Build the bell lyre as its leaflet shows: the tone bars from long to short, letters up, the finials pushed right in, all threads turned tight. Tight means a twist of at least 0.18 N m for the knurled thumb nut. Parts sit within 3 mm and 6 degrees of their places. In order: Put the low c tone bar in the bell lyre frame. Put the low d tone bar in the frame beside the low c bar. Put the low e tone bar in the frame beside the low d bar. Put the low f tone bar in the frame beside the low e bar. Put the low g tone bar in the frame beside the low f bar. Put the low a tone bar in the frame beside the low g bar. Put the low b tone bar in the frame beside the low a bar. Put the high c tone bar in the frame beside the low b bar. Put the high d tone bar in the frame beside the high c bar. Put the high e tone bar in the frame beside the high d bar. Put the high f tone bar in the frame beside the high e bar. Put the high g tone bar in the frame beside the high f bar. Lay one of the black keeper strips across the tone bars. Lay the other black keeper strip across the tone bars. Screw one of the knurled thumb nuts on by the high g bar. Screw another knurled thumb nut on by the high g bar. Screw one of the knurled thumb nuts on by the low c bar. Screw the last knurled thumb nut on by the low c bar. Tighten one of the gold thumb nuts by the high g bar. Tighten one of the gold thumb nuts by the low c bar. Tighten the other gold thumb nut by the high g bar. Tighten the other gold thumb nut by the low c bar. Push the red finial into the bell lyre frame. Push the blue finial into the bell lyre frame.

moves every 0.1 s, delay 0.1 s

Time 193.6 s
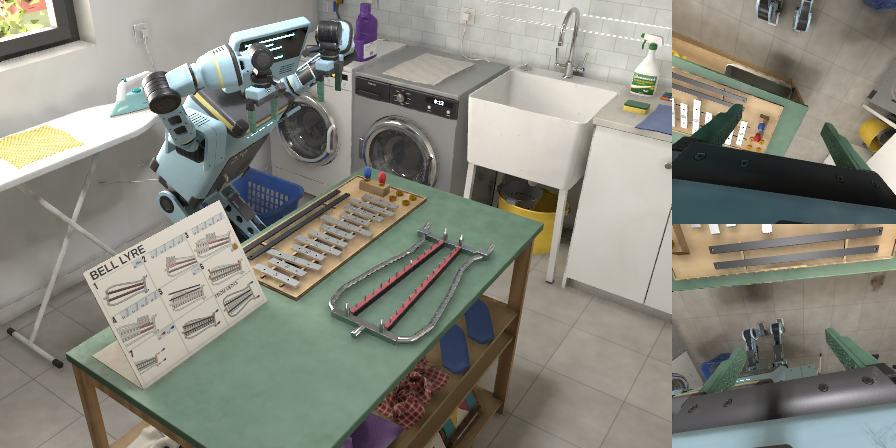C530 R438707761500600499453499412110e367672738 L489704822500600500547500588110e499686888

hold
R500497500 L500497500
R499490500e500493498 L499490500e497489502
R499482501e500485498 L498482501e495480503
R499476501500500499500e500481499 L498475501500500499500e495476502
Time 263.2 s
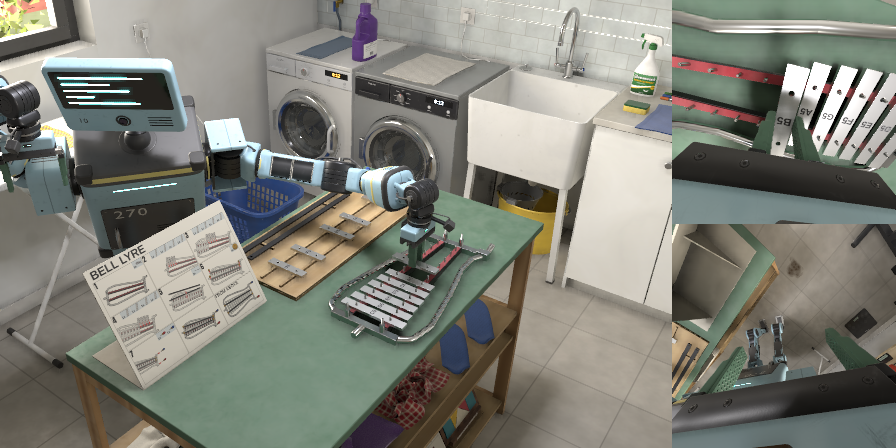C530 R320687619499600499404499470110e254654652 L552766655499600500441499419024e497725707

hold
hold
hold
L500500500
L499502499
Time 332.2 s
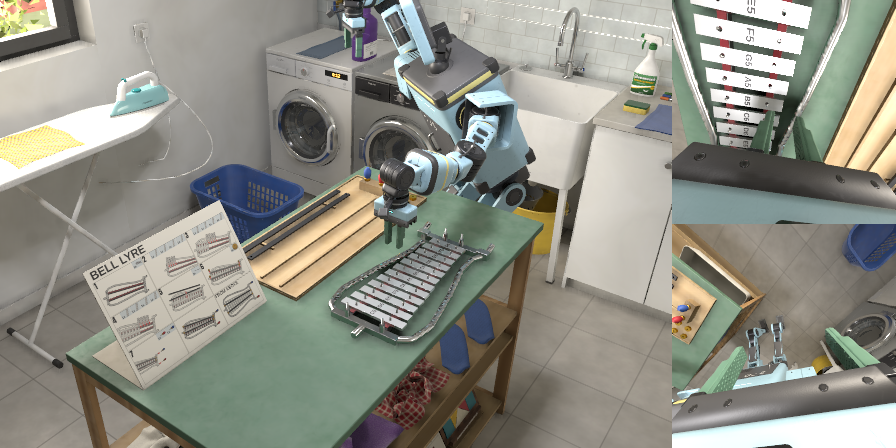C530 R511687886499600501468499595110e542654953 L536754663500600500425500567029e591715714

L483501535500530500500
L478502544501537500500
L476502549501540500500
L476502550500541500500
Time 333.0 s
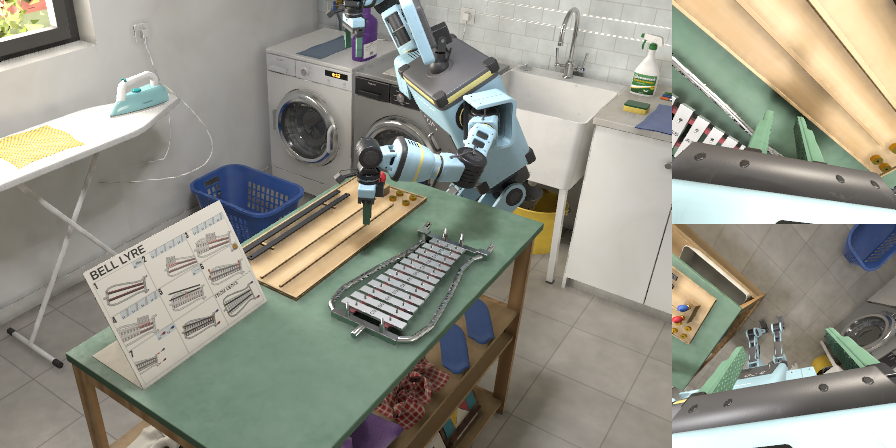C530 R511687886499600501468499595110e542654953 L516755702500600499529501596030e590720715

L476501549501540500500
L476502549501540500500
L476502549500540500500
L477502549500540500500
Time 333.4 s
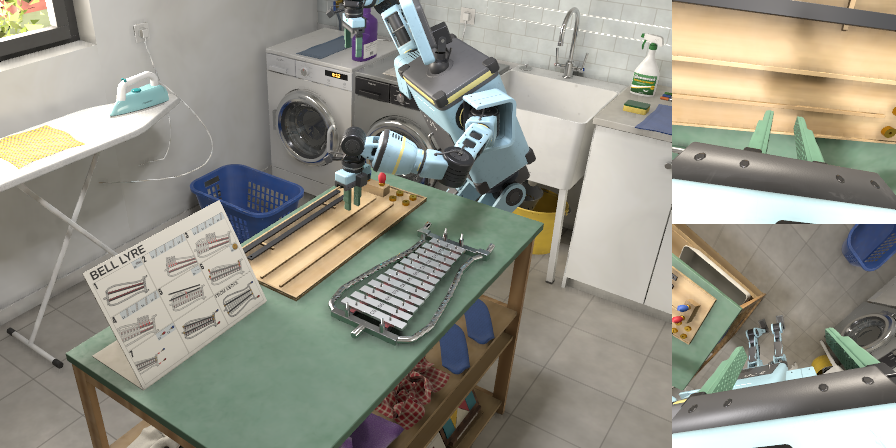C530 R511687886499600501468499595110e542654953 L506756724500600500579500562030e580721719

L476501550500541500500
L476502550500541500500
L476502549500540500500
L477503548501540500500
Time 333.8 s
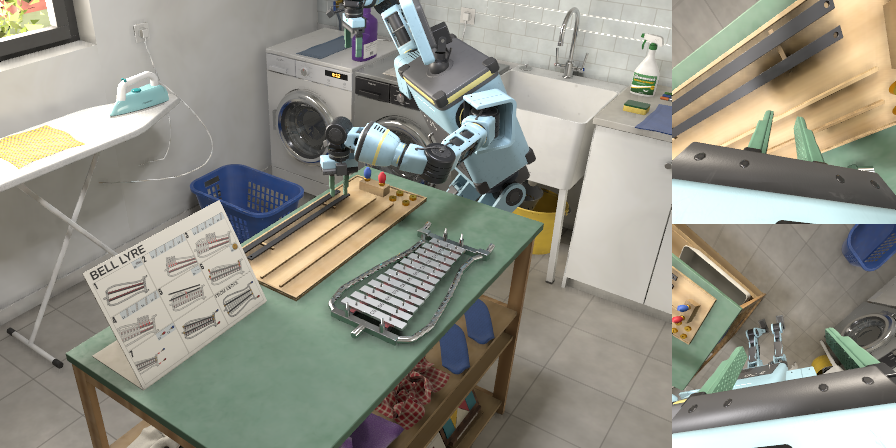C530 R511687886499600501468499595110e542654953 L495757745500600499600500505030e567722727

L477509547501540500500
L479516544500539500500
L485519533500533500500
L491518520500525501500
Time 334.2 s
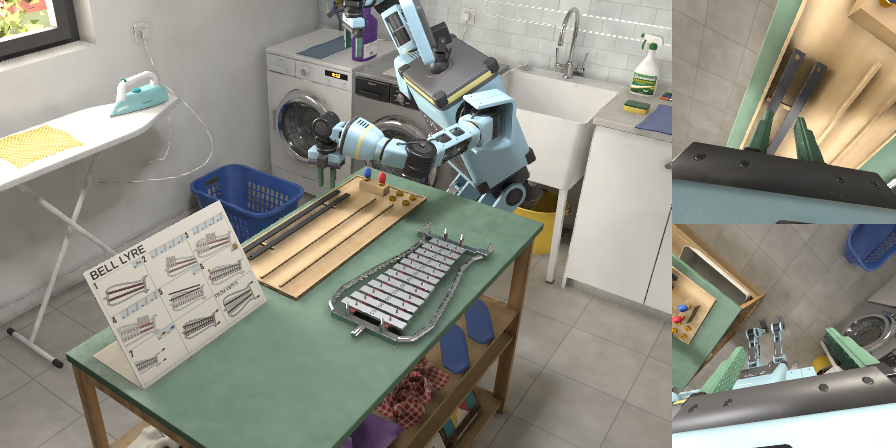C530 R510687886499600501468499595110e542654953 L487762762501600500589499455030e558722735

L496511508500513501500
hold
hold
hold
hold
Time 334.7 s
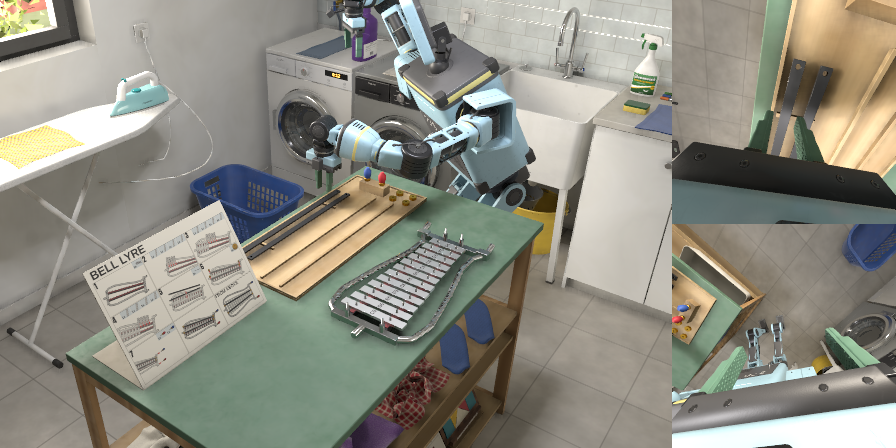C530 R511687886499600501468499595110e542654953 L485766765500600500581500441030e556724738

hold
L501500499
hold
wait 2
L495503492
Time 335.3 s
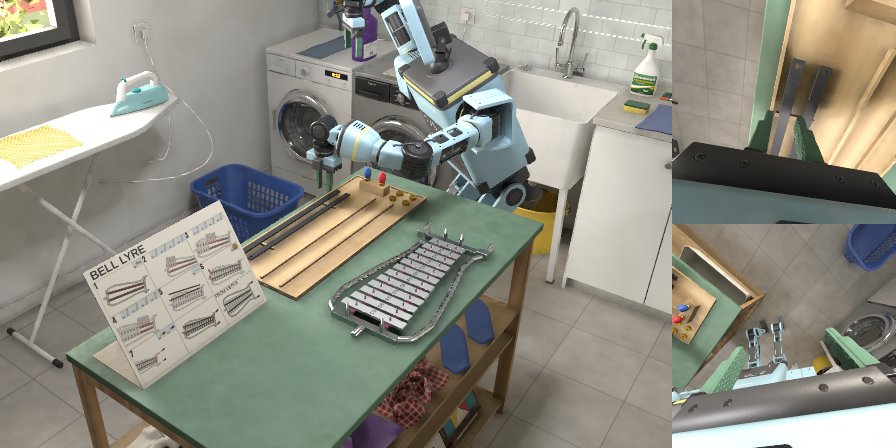C530 R511687886499600501468499595110e542654953 L485766765500600500581500441030e556725738

L489506484
L487508480
L487509481500501500500
L491511487
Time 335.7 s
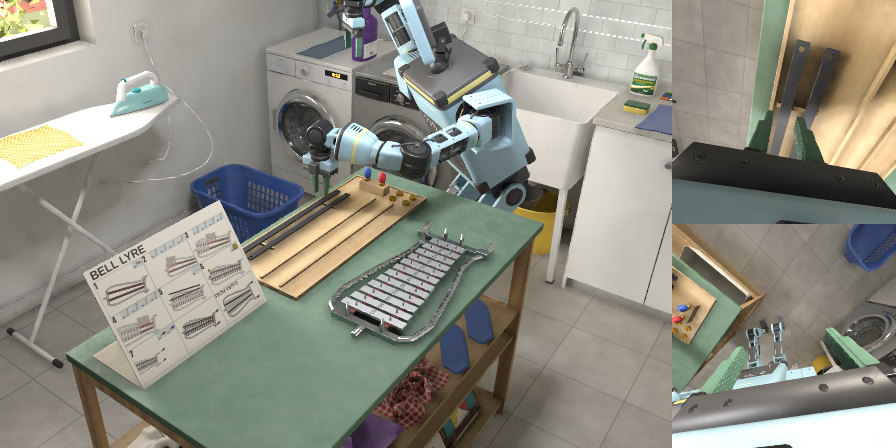C530 R510687886499600501468499595110e542654953 L481768758500600500581500441030e554725740

L495512493
L498512497
L500511499
L500509500
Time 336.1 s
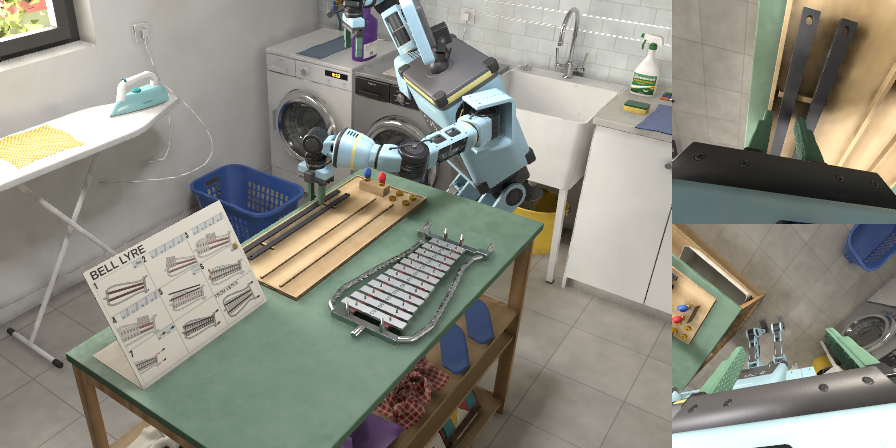C530 R511687886499600501468499595110e542654953 L479773755500600500580500440030e554727740

L500507500
hold
hold
hold
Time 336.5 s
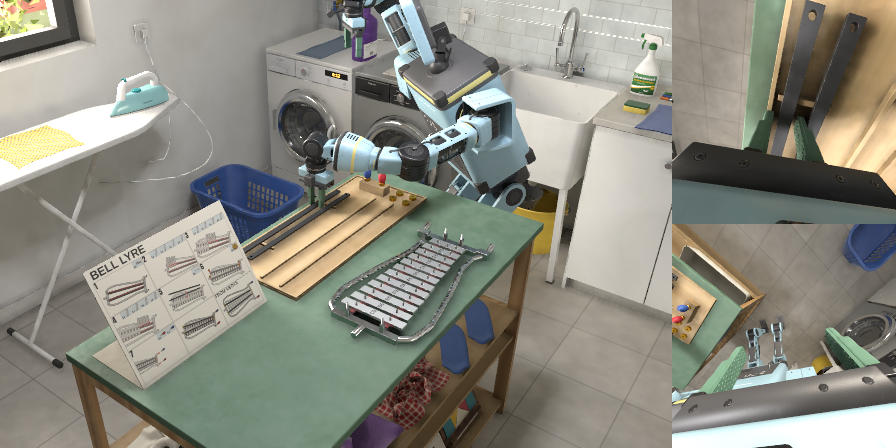C530 R511687886499600501468499595110e542654953 L479776756500600500580500440030e554728740

L500500500500500500470
hold
hold
hold
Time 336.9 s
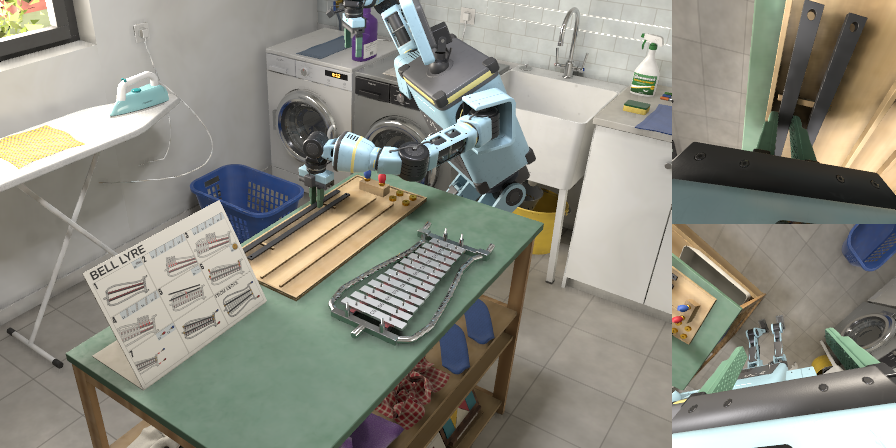C530 R511687886499600501468499595110e542654953 L479776755500600500580500440017e554728740

L500497500
L500491500
L500480499
L500467499
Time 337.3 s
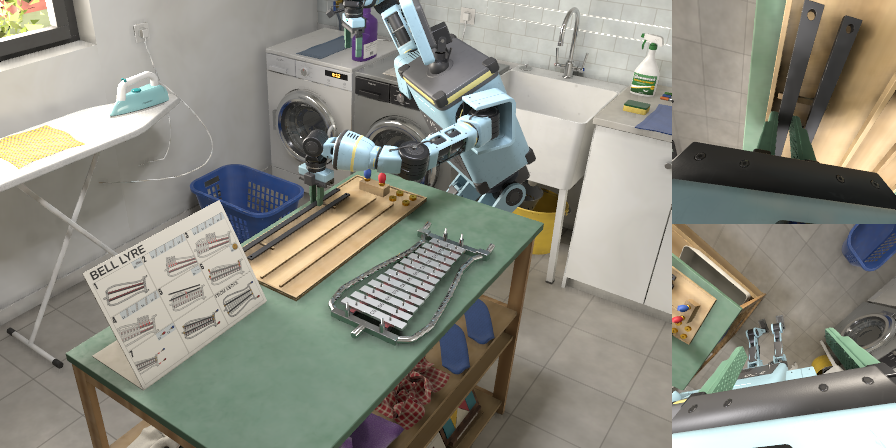C530 R510687886499600501468499595110e542654953 L479772755500600500580500440017e554726740

L505460494
L515461487500501500500
L525471477
L532485470500501500500
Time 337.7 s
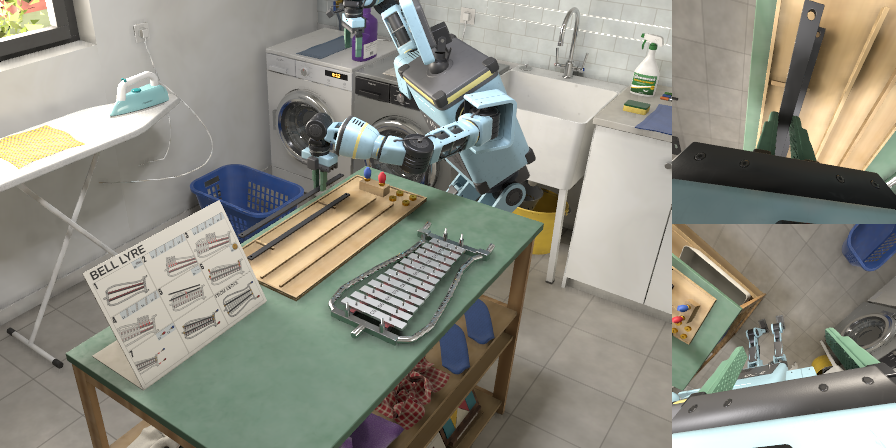C530 R510687886499600501468499595110e542654953 L485756750500600500580500440017e559719735

L536496466500501500500
L537500465
L537500465500501499500
L537499465
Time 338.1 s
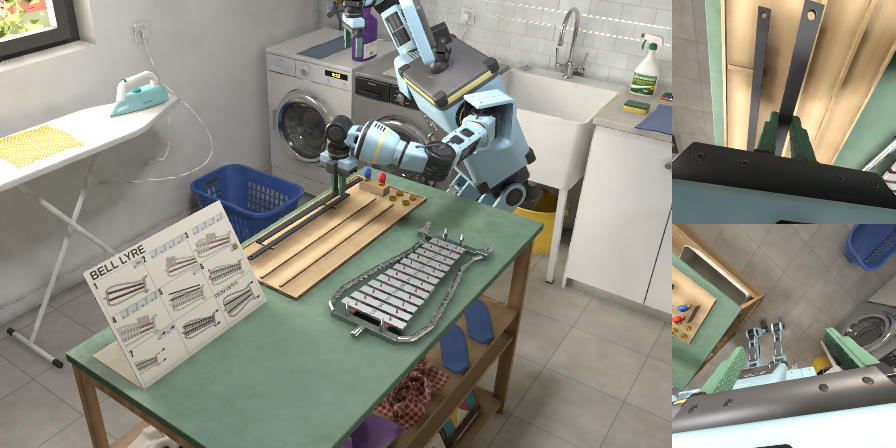C530 R511687886500600501468499595110e542654953 L499755737500600500579500439017e571720725

L537500466500501500500e540498479
L536500466
L537500465499501500500
L537500466
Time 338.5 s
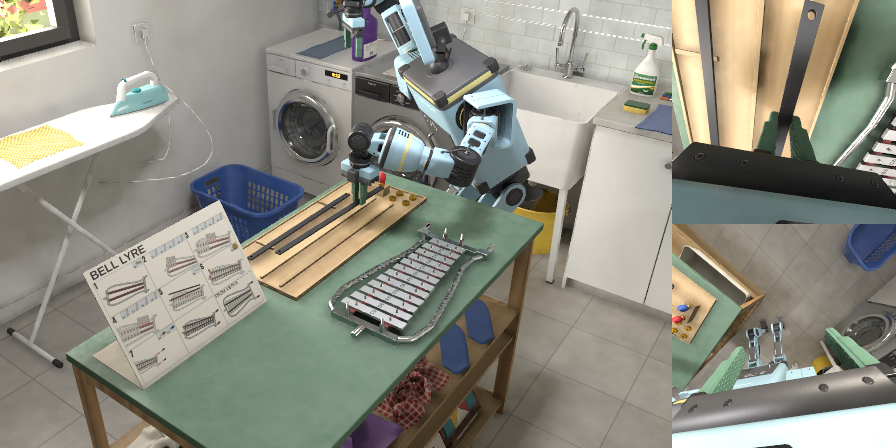C530 R511687886499600501468499595110e542654953 L518755720500600500578500437017e592720714

L537500465500501500500
L537499465500501500500
L537499465
L536500466499501500500
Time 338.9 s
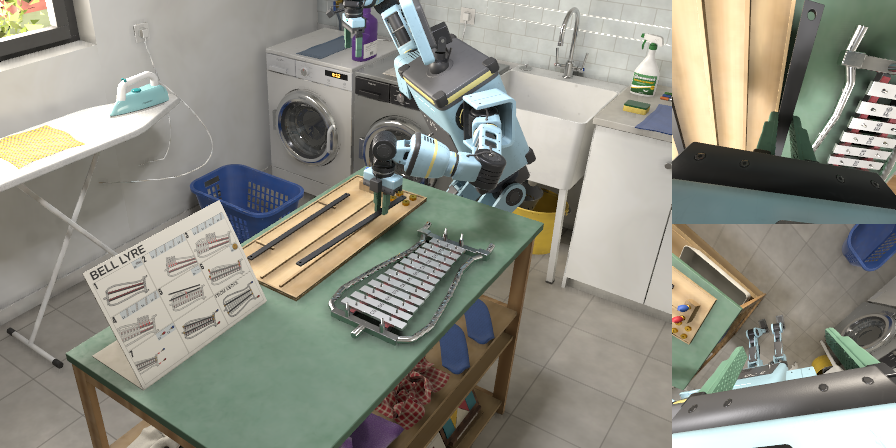C530 R511687886499600501468499595110e542654953 L534755706499600500577501436017e609719711

L536500466
L537500465500501500500
L537500465500501500500
L537502465499501500500
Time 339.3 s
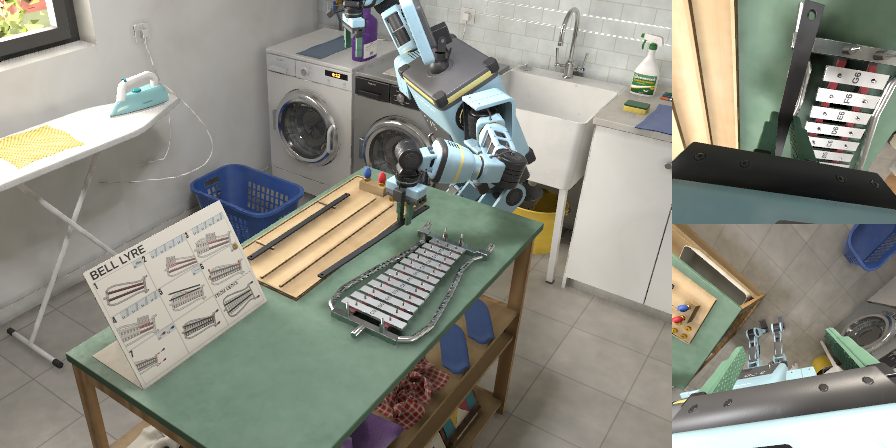C530 R511687886499600501468499595110e542654953 L550755691500600500576501435017e623718710

L530506471
L519511483
L509514492
L504513496500499500500
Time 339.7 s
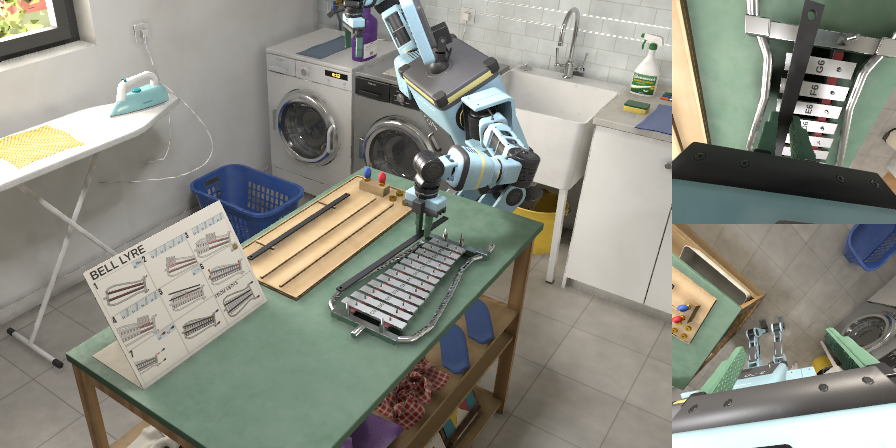C530 R511687886499600501468499595110e542654953 L560759682500600500575500434017e630718711

L502510498500498500500
L502507499500497500500
L501504499
hold
